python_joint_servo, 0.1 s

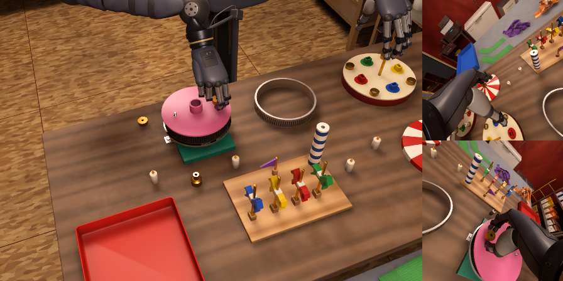R joints 115 64 -111 123 66 -67 65, 514 -251 103, 0 0 -100, 100 -1 0, 30, tips 15 25 124, 24 69 125, 7 69 125, -10 41 66, -22 39 60. L joints 97 26 -67 88 63 -97 54, 614 98 248, 0 0 -100, -100 0 0, 96, tips 15 12 123, 21 -106 124, 4 -106 125, -13 -107 122, -28 -104 102. Torso joints 618. Base. Camera 1233 -533 833, -61 22 -76, 36 93 -2
right.servo_j([1.999, 1.111, -1.936, 2.139, 1.157, -1.171, 1.142])
right.gripper.move(0.030)
right.move_thumb(0.015, 0.025, 0.124)
right.move_index(0.024, 0.069, 0.125)
right.move_middle(0.007, 0.069, 0.125)
right.move_ring(-0.010, 0.041, 0.066)
right.move_little(-0.022, 0.039, 0.060)
left.servo_j([1.693, 0.454, -1.164, 1.529, 1.096, -1.695, 0.948])
left.gripper.move(0.096)
left.move_thumb(0.015, 0.012, 0.123)
left.move_index(0.021, -0.106, 0.124)
left.move_middle(0.004, -0.106, 0.125)
left.move_ring(-0.013, -0.107, 0.122)
left.move_little(-0.028, -0.104, 0.102)
torso.move(0.618)
base.move(0.000, 0.000, 0.000)

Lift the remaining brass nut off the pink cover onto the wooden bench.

right.servo_j([1.998, 1.110, -1.936, 2.137, 1.157, -1.171, 1.142])
right.gripper.move(0.022)
right.move_thumb(0.015, 0.031, 0.124)
right.move_index(0.024, 0.065, 0.125)
right.move_middle(0.007, 0.064, 0.125)
right.move_little(-0.021, 0.039, 0.060)
left.servo_j([1.694, 0.453, -1.164, 1.528, 1.096, -1.695, 0.948])
